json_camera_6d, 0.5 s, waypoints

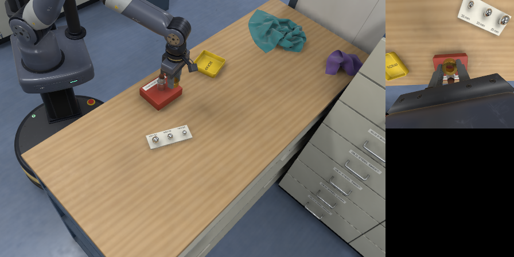R -67 -169 1218, -9 57 82, -52 67 -53, 33. Camera 1883, 10 -57 -81
{"arm": {"position": [-0.067, -0.169, 1.218], "rotation": [0.850, 0.474, -0.230, -0.518, 0.674, -0.526], "gripper": 0.033}}

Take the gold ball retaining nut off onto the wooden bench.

{"arm": {"position": [-0.047, -0.091, 1.276], "rotation": [0.797, 0.533, -0.285, -0.598, 0.625, -0.502], "gripper": 0.022}}
